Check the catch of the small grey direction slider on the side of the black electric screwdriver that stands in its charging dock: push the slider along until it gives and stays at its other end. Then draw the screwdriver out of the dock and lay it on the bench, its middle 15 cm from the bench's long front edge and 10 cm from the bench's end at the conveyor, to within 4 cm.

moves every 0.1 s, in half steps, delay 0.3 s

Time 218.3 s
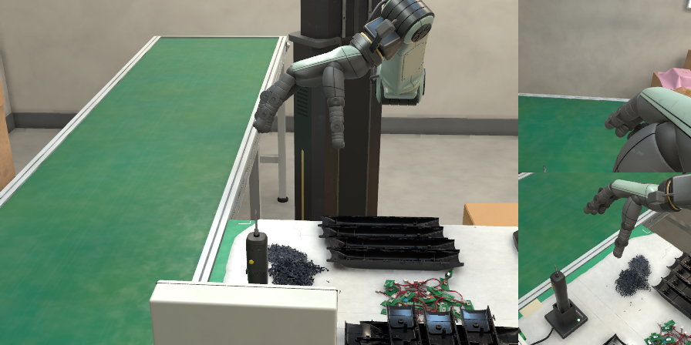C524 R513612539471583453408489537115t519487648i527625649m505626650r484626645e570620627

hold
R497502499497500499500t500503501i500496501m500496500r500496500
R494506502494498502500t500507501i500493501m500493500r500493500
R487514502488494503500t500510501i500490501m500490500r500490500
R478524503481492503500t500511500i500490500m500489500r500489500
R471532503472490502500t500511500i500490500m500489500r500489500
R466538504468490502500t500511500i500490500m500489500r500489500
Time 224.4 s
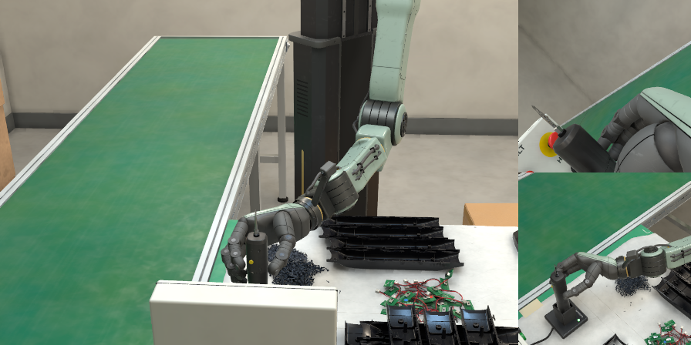C524 R494663516488521403401500512035t520528649i527582650m505583650r484583646e565651647

Rt500504499i500499499m500498499r500495500
Rt500510498i500498499m500496499r500497500
Rt500509499i500500499
Ri500497500
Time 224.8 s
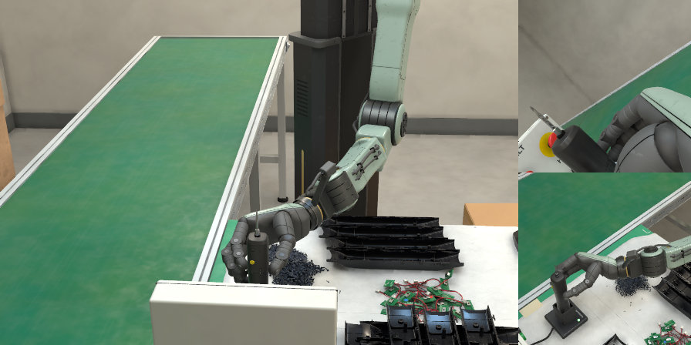C524 R494663516488521403401500512034t520527649i527577651m505582650r484576646e565651647

Rt500508499i500496499r500498499
R500502500
R500506500
R500510500t500509498
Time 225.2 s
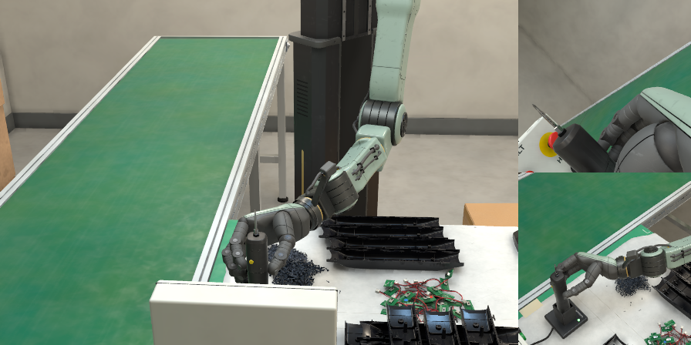C524 R494663516488521403401500512031t520529649i527579650m505581650r484576646e565651647

R501514502
R501518502t499510498i500495499m500497499
R498520501
R498520501m500499500
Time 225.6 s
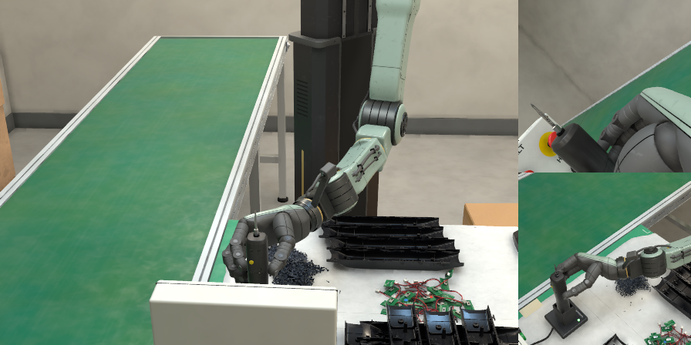C524 R494664515488521403401500512030t521530649i527578650m505580650r484575645e565650647

R500518500
R500520500
R500520500
R500516500t496509498
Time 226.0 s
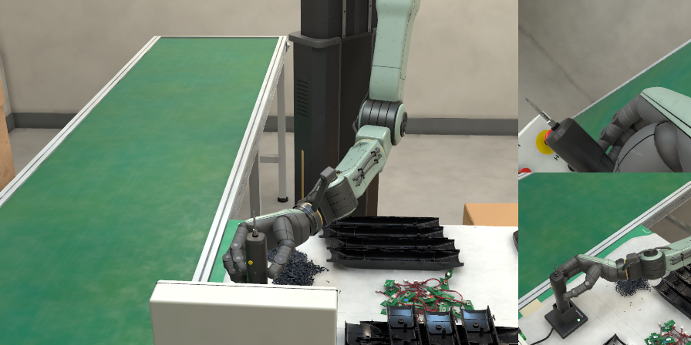C524 R494666516488520403401500512029t522530649i528579650m505579649r484575645e565650647

R500516500
hold
hold
R500508500t497518496i498489497m500496499r500497499
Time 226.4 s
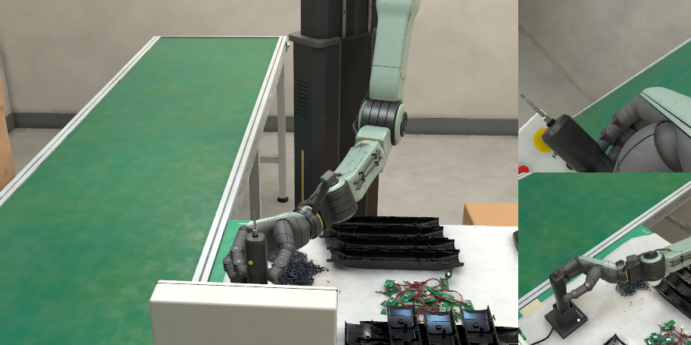C524 R494667516488520403401500512029t522530649i528579650m505579650r484575645e565650646

R500500500t498529490i498483494m500493497r500496499
R500492500t500534488i498480493m500492497r501495498
R500484500t501535488i499478493m501490497
R500466500t501531490i500480494
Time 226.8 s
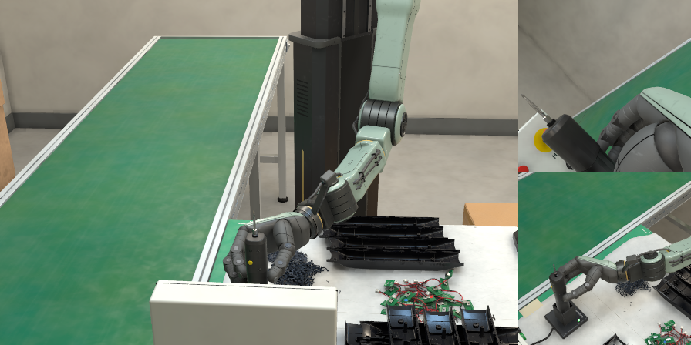C524 R494667516488520403401500512028t521531649i528579650m505579650r484575645e565650646

R501446502t500524493i500484495m501493498r500497499
R501436502
R500430500
R500434500t501528491i499483495m500492497
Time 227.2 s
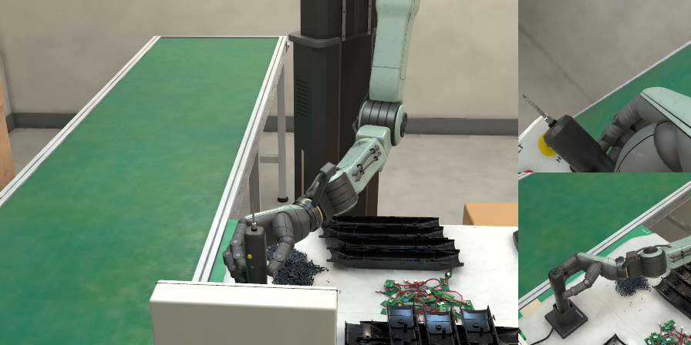C524 R494662515488521403401500512027t519532649i527578650m505578650r484575645e565651647

R500442500t502532489i499481494r501496499
R500458500t502535487i500479493m501490496
R500474500
R500488500t502534488
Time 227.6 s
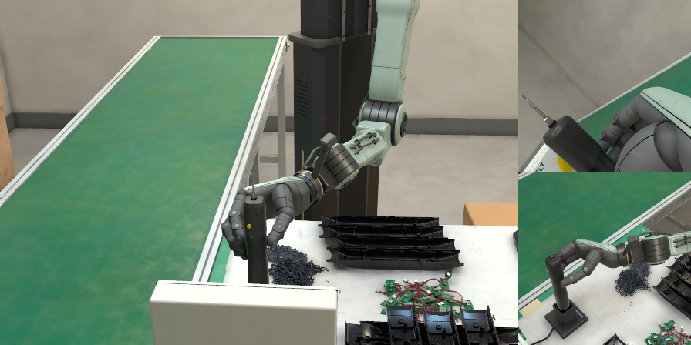C524 R494649516488521403401500512027t519531649i527578650m505578650r484575645e565650647

Rr500495498
hold
hold
R501498509503500501500
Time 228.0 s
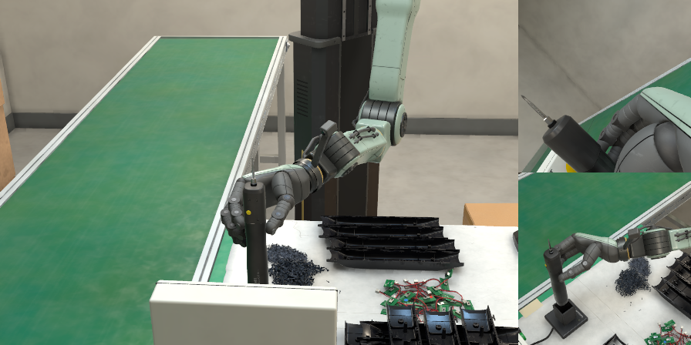C524 R494644515488521403401500512027t519532648i528578650m506578650r484576645e564650646

R500496517508502502500
R499494530517502500500
R498494543524502500500
R498494554532504500500
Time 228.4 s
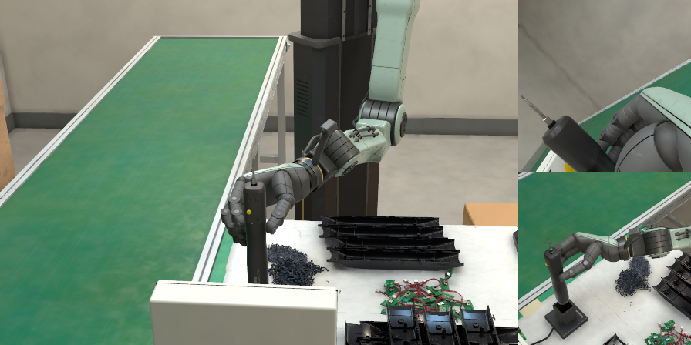C524 R494644517488523403401500513027t519532649i528578650m506578650r484575645e565650646

R499496559536504500500
R500502560536502500500
R500512560539504500500
R498524562539504500500
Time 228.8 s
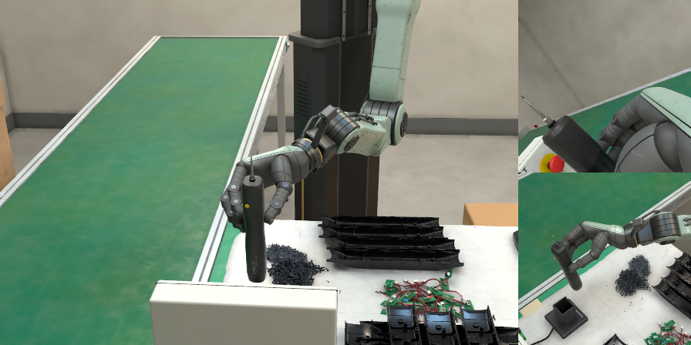C524 R493644525485539409401497515027t519532649i528578650m506578650r484575645e565651650

R499536559539504500500
R497546560539504500500t503535487r500496499
R496548558539504500500
R496548558539504500500
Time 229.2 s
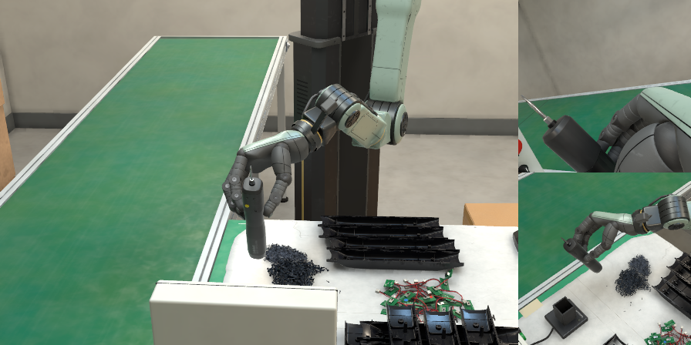C524 R493647539483563424401493516027t519532649i528578650m506578650r484575645e566652652

R499550559539504500500
R499552559539504500500
R499550559539504500500
R498548557537504501500
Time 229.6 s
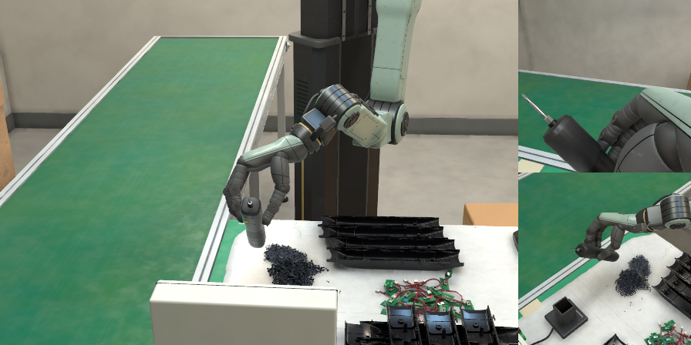C524 R492660555481584449402487515027t520532648i528578650m506578650r484575645e567653654

R498550557537504501500
R498552557539504500500
R498552557539504500500
R498552557539504500500
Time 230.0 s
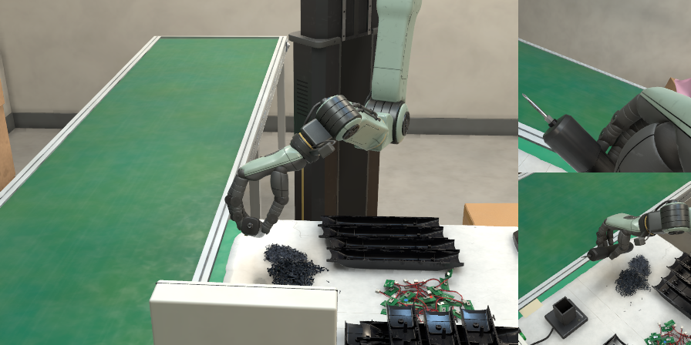C524 R491672569479594475403482514027t520532648i528578650m506578650r484575645e568653656

R498552557539504500500
R499552549534504501500
R500550539527504501500
R498544526517502500500
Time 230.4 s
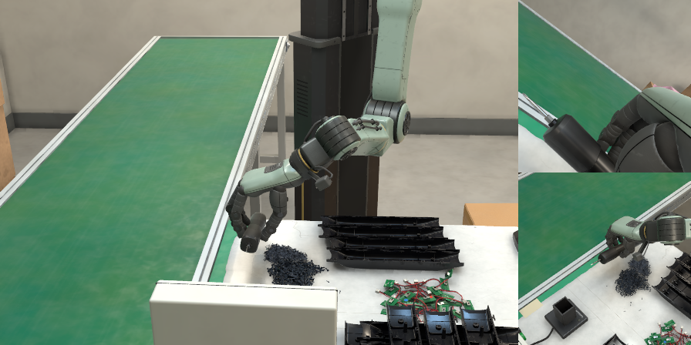C524 R490684583479598504403478511027t520532648i528578650m506578650r484575645e569654657

R498538516510502500500
R500530507
R501520502502500499500
R502510499
